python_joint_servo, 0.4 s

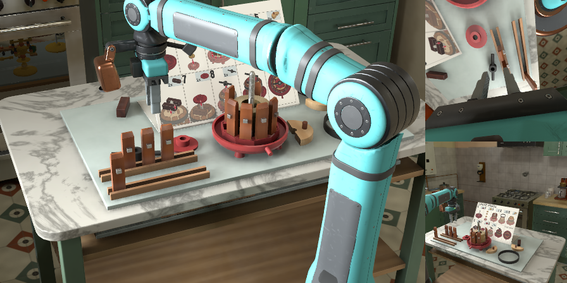R joints -10 -9 102 0 87 -62, 560 85 166, 0 -1 -100, -95 31 0, 32. Camera -651 797 914, 69 -50 -52, -58 -81 1
arm.servo_j([-0.173, -0.154, 1.776, -0.007, 1.516, -1.087])
arm.gripper.move(0.032)

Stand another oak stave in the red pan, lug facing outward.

arm.servo_j([-0.302, -0.136, 1.787, 0.002, 1.487, -1.045])
